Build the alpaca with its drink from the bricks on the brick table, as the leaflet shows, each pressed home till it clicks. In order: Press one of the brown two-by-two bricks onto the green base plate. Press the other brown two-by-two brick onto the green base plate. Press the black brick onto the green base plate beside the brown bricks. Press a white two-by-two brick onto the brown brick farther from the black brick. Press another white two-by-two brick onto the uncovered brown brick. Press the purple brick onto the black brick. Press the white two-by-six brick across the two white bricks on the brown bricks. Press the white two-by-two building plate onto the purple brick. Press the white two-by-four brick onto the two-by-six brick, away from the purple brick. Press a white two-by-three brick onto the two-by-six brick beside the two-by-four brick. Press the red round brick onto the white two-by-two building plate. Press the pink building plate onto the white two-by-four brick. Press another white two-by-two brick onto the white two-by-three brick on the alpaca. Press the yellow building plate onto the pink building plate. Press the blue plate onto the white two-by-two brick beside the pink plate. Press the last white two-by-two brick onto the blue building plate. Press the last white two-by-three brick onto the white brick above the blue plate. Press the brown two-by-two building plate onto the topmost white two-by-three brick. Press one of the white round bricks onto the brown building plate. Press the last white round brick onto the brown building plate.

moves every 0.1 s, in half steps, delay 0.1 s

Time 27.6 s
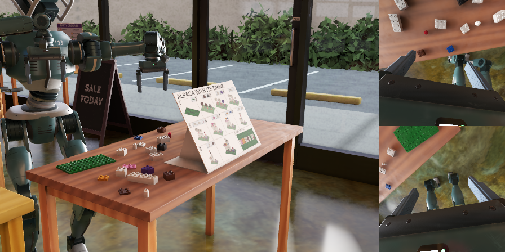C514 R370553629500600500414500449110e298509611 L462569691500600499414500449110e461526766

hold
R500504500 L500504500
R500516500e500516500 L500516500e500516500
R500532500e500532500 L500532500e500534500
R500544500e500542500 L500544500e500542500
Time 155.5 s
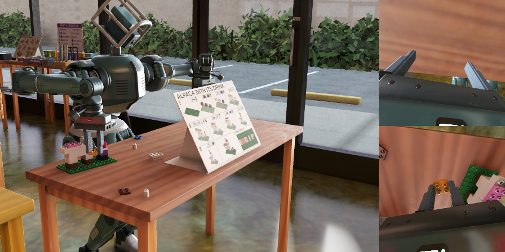C514 R422602578501600500405501531031e355550613 L521597759500600500436500424110e509560831

R448458549502538500500
R442464554502538500500
R440472556502536500500
R451502547502528502500
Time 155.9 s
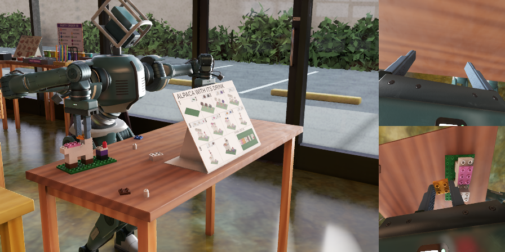C514 R410592589501600500418501557031e343555619 L521597759500600500436500424110e509560831

R466530533502520502500
R482536516
R495528506500504500500
R500514500
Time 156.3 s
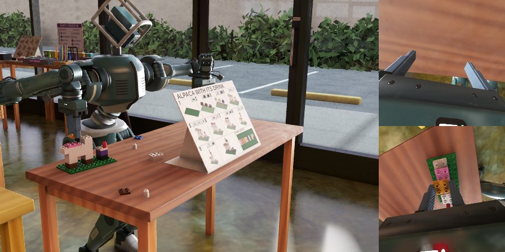C514 R402595596500600500428500569031e335561625 L521597759500600500436500424110e509560831

hold
hold
hold
R498504502
R495508506502500502500
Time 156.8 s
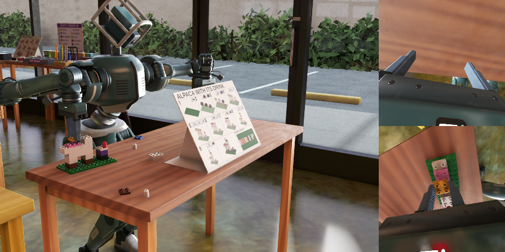C514 R402597596500600500428500569031e335562625 L521597759500600500436500424110e509560831

R496510504
R498508502
R500508500
R500508500
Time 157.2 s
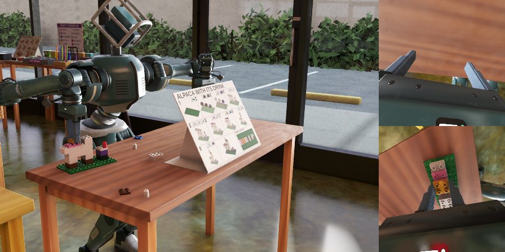C514 R401599597499600500428499569031e334562626 L521597759500600500436500424110e509560831

R500508500
R500508500
R500514500
R500518500
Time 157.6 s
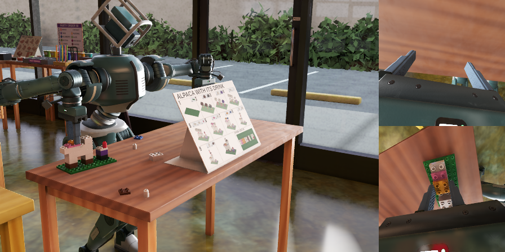C514 R401600597499600500428499569031e334562626 L521597759500600500436500424110e509560831

R500518500
R500522500
R500524500
hold
hold
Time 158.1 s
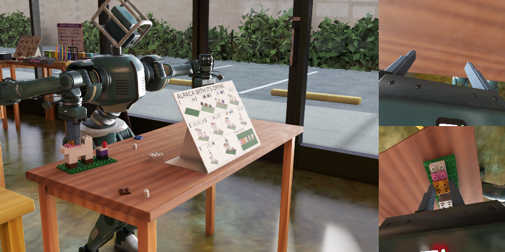C514 R401601597499600500428500569031e334562626 L521597759500600500436499424110e509560831

R500512500
R500504500502500500510
R500502500
hold
hold
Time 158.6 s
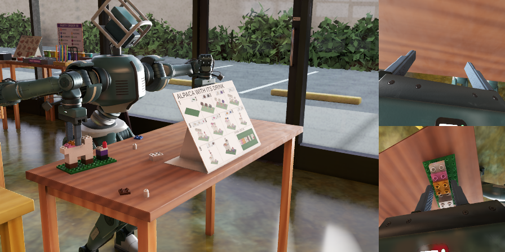C514 R401601597499600501428499569041e334562626 L521597759500600500436500424110e509560831

R500498500
hold
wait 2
R500488500
R504474502
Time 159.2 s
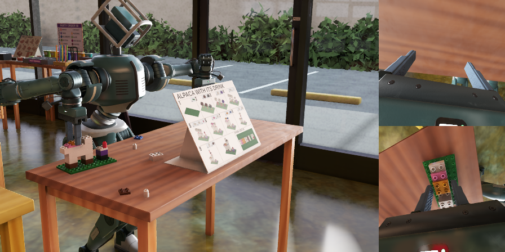C514 R401601597499600501428499569041e334562626 L521597759500600500436500424110e509560831

R520462518500496500500
R536458536500494500500
R556468556500492500500
R571486570500490500507
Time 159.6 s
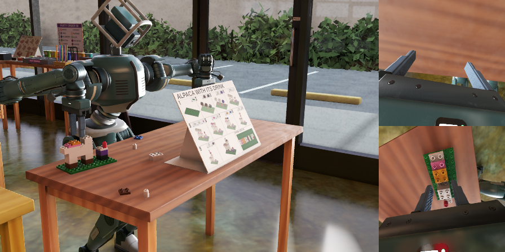C514 R405593601499600500426499568041e337560623 L521597759500600500436500424110e509560831

R578500575500488500500e547458471
R576510575500488500500e551450471
R574512579500486498500
R569516582500486498500
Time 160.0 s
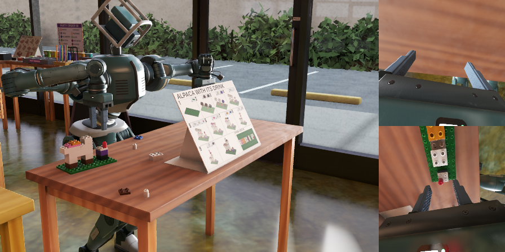C514 R421592617499600500421499561048e348550617 L521597759500600500436500424110e509560831

R565516588500486498500
R558516591500484500500
R550516594502484500500e586454487
R543516599502484498500
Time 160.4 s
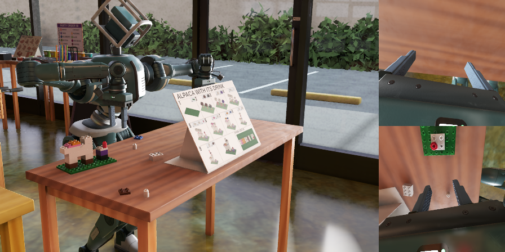C514 R435596636499600499414500552048e365541612 L521597759500600500436500424110e509560831

R535516600500486498500
R527516606500486498500
R519516607502486498500
R514518608502486498500e606466524
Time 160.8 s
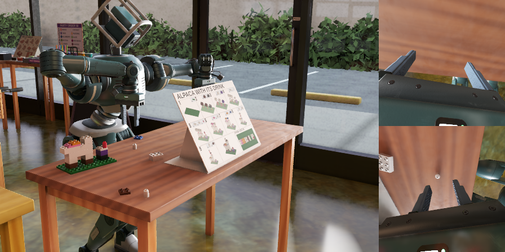C514 R442599658499600499409500542048e386532611 L521597759500600500436500424110e509560831

R512522608502486498500e613466534
R511526606500488500500
R508536595500488500500
R507544579502490498500
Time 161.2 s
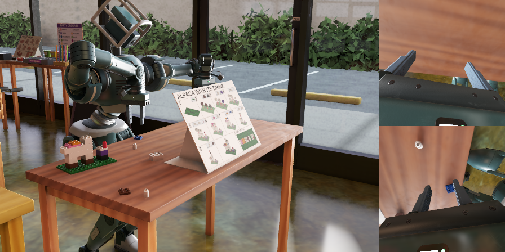C514 R444604682500600499405500532048e411525619 L521597759500600500436500424110e509560831

R506546555502494498500
R503540528502496500500
R501528510
R502516502
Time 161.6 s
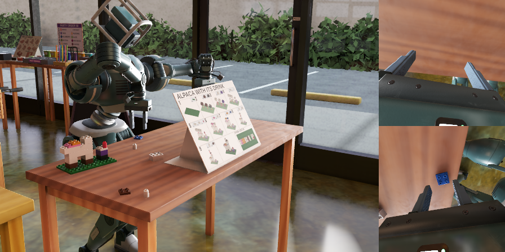C514 R445613694499600499404500527048e428528628 L521597759500600500436500424110e509560831

R502508500
hold
hold
hold
R498508498
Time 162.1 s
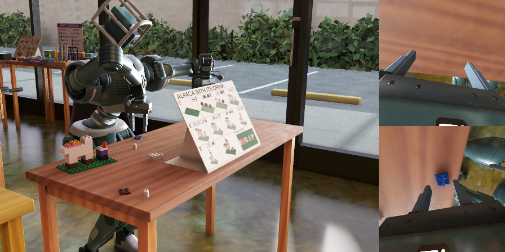C514 R445615695500600500404500527048e430529628 L521597759500600500436500424110e509560831

R496516498500498498500e504500502
R496522498
R496526496
R496524498
